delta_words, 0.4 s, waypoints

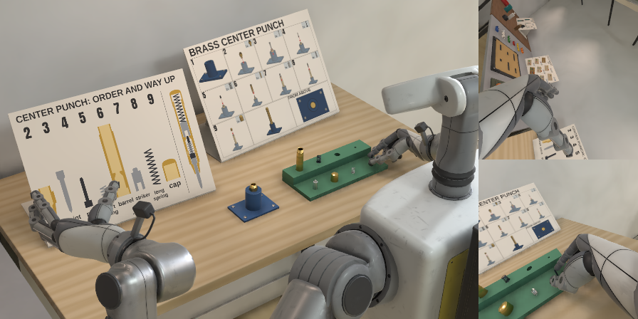R 328 1037 1640, -81 59 8, 11 0 99, 5, tips 16 35 134, 17 66 136, 7 47 81, -11 44 72. L -266 710 1021, -22 -7 97, 97 -12 21, 104, tips 9 10 133, 25 -112 135, 6 -113 135, -11 -113 131. Base. Camera 1072, 0 54 84, 100 1 0

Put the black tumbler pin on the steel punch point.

R right 0 close 5t501503500i501493499m500499500r500500500 L right 0 tipaway 0 B500500500
